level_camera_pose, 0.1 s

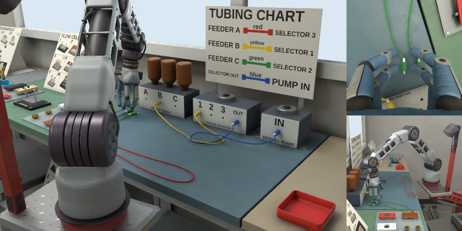R -202 462 1372, -17 98 -9, -46 0 89, 23, tips 18 -19 147, 18 19 147, -18 20 147, -18 -20 147. Base. Camera 512, -1 35 94, 100 3 0
R450616593483598491454500589023t500500500i500500500m500500500r500500500 B500500500

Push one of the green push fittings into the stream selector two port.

R450620593483598491454500589003t500511496i500484494m500484494r500516494
